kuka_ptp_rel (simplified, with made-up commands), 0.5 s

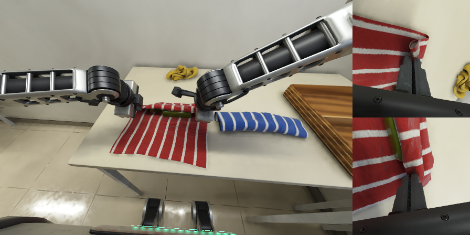R joints 118 20 -125 120 -113 62 19, 442 -68 60, 52 -1 -85, 85 -2 52, 2. L joints 86 53 -92 127 -126 79 -13, 449 173 59, 52 -1 -85, 85 -2 52, 2. Torso joints 315. Base. Head 3 49. Camera 118 4 385, 66 3 -75, 5 -100 0

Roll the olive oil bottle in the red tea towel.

R: PTP_REL {A1 -4.03, A2 -4.05, A3 -3.92, A4 5.75, A5 -17.40, A6 7.29, A7 16.20}
R: GRIP(0.5)
L: PTP_REL {A1 -5.99, A2 1.86, A3 -4.28, A4 6.84, A5 -19.49, A6 -0.40, A7 8.85}
L: GRIP(0.0)
